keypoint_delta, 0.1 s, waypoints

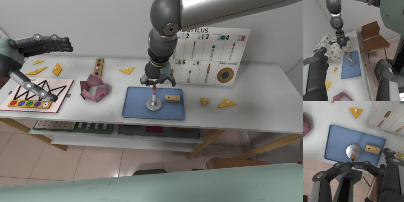R 16 424 380, -5 97 24, 96 -1 27, 3, tips 0 -13 128, 23 80 145, 0 8 130, -23 77 145. L -246 242 263, 93 36 3, -13 40 -91, 126, tips 0 76 145, 23 -74 147, 0 -74 147, -23 -74 147. Camera 604, 0 83 56, 100 0 0

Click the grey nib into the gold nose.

R500506506504500501496500499t500506497i500500500m500492495r500500500 L500500500
